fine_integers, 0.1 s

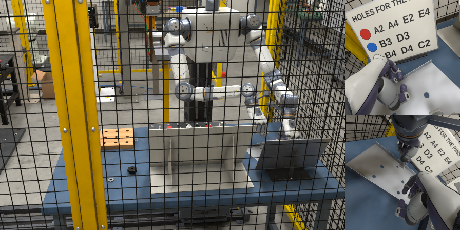R 551 65 55, -1 -1 -100, 100 10 -1, 5, tips 17 32 107, 18 62 108, 6 44 74, -10 41 66, -21 39 60. L 679 104 45, -2 -32 -95, -100 5 1, 5, tips 18 -32 106, 18 -61 107, 6 -43 75, -10 -40 66, -21 -39 60. Base. Camera 1984 -816 910, -87 27 -42, 29 96 0
55105,6479,5537,-21089,-23280,121,544,1719,3223,10658,1822,6183,10757,626,4350,7409,-1000,4057,6577,-2090,3902,5961,67907,10432,4493,19906,-20842,3225,494,1778,-3236,10619,1839,-6139,10741,613,-4321,7462,-1005,-4037,6593,-2147,-3929,5961,0,0,0

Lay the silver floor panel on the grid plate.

55868,9777,4209,-21203,-23228,-58,545,1757,3208,10590,1805,6207,10779,623,4350,7418,-1005,4059,6540,-2092,3904,5915,70509,11573,3952,21051,-19713,3623,534,1766,-3187,10579,1808,-6123,10783,608,-4369,7451,-1019,-4016,6535,-2151,-3954,5972,-3,-12,0
